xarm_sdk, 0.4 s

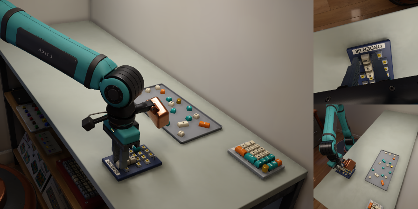R 455 -489 39, 0 0 -100, -10 100 0, 27. Camera 138 -1164 658, 45 73 -51, 87 -48 8
arm.set_servo_cartesian([454.5, -489.0, 39.4, 180.0, 0.3, -174.3])
arm.set_gripper_position(206)

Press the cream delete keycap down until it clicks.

arm.set_servo_cartesian([454.7, -489.1, 45.1, 180.0, 0.3, -174.3])
arm.set_gripper_position(167)
